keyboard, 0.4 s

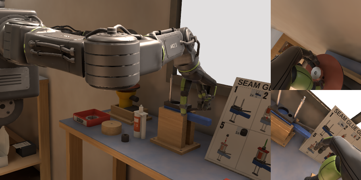R 177 260 863, 1 100 1, 73 -1 68, 70, tips 15 4 125, 24 89 125, 6 90 126, -10 40 66, -22 39 60. L -27 298 1384, 1 100 0, 21 0 -98, 37, tips 15 -21 125, 23 -73 126, 7 -72 126, -10 -40 66, -21 -39 60. Base. Camera 465, 1 24 97, 100 -4 0

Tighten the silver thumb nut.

L> r1 s1 q18 x25 thumb 0 -2 -2 index 0 3 -1 middle -1 0 -1 little 0 0 -1
